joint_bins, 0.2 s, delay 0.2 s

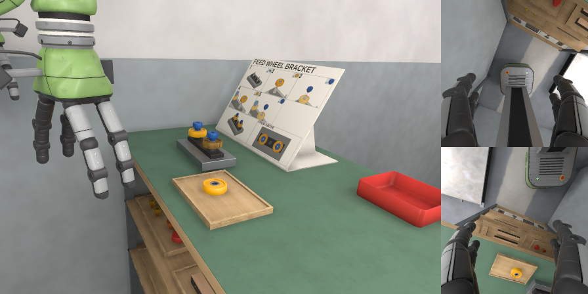R joints 32 -39 83 72 110 160 -13, 356 -369 157, 0 0 -100, 0 100 0, 126, tips 18 -74 147, 18 74 147, -18 74 147, -18 -74 147. L joints -27 -38 96 60 105 165 -138, 385 43 198, 0 0 -100, 0 -100 0, 126, tips 18 74 147, 18 -74 147, -18 -74 147, -18 74 147. Torso joints 791. Base. Camera 172 -737 323, 75 57 -33, 62 -79 5

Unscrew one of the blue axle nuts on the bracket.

127 126 129 130 127 128 128 255 128 128 128 128 128 128 128 128 128 128 128 128 129 125 129 130 128 128 127 255 128 128 128 128 128 128 128 128 128 128 128 128 128 145 101 133
